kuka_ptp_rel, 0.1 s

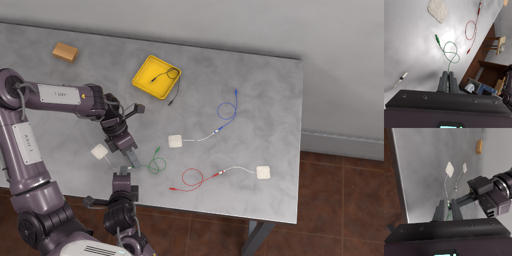R joints 29 -5 -89 97 21 -62 119, 327 299 47, 53 61 -60, 40 44 80, 16. L joints -35 120 -9 110 -15 42 -59, 376 307 34, -4 -63 -78, -17 -76 63, 4. Torso joints 673. Camera 62 -177 1634, 29 26 -92, 74 -67 4

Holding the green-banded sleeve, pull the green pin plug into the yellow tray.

R: PTP_REL {A1 -0.26, A2 -0.35, A3 0.41, A4 -0.94, A5 -0.47, A6 0.65, A7 0.02}
L: GRIP(0.1)
